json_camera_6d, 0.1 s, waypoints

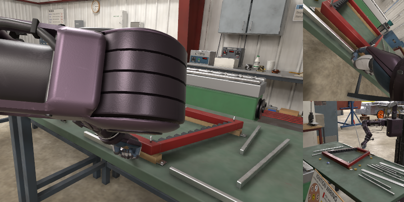R -78 172 568, -7 96 27, 59 -18 78, 0, tips 27 66 79, 24 93 102, 4 34 54, -9 31 49, -19 32 46. Base. Camera 335, 7 -96 -27
{"arm": {"position": [-0.078, 0.172, 0.568], "rotation": [-0.801, -0.213, 0.559, 0.594, -0.177, 0.785], "gripper": 0.000, "thumb": [0.027, 0.066, 0.079], "index": [0.024, 0.093, 0.102], "middle": [0.004, 0.034, 0.054], "ring": [-0.009, 0.031, 0.049], "little": [-0.019, 0.032, 0.046]}, "base": [0.000, 0.000, 0.000]}

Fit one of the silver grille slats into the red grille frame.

{"arm": {"position": [-0.091, 0.168, 0.577], "rotation": [-0.802, -0.211, 0.558, 0.594, -0.180, 0.784], "gripper": 0.000, "thumb": [0.028, 0.066, 0.079], "index": [0.024, 0.092, 0.102], "middle": [0.004, 0.034, 0.054], "ring": [-0.008, 0.032, 0.050], "little": [-0.018, 0.031, 0.047]}, "base": [0.000, 0.000, 0.000]}
